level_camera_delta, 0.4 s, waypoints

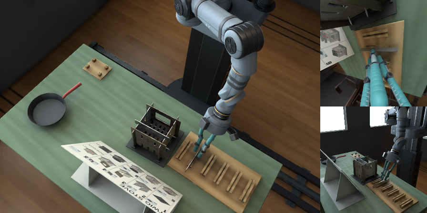R 198 1125 424, -27 88 -39, 3 41 91, 22. Base. Camera 1960, 3 87 49, 100 -3 0

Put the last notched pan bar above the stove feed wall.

R493527495500500501500 B500500500
